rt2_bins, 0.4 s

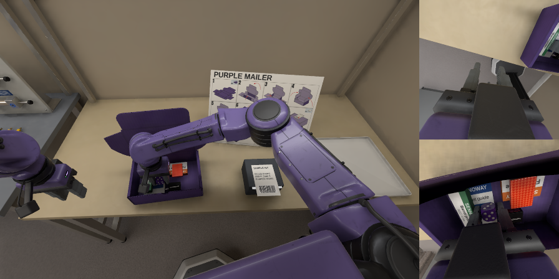R 453 74 23, 0 0 -100, -15 -99 0, 38. L 417 303 143, 1 -1 -100, -14 -99 0, 40. Base. Head -16 52. Camera 122 -21 643, 59 -17 -79, -27 -96 0

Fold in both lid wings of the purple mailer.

0 123 111 188 135 129 120 152 132 74 118 128 128 128 146 128 128 128 128 128
